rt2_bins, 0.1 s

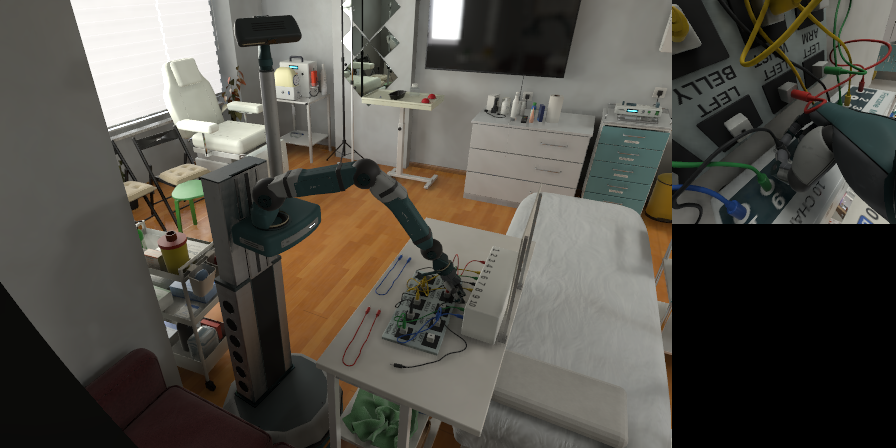R 689 267 895, 67 -35 -66, -2 88 -48, 1, tips 16 34 107, 19 56 109, 6 45 62. Base. Camera 1026 -962 1915, -51 71 -49, 82 57 -3

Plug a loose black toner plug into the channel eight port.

0 130 127 126 130 128 126 255 128 128 128 128 128 128 128 128 128 128 128 128
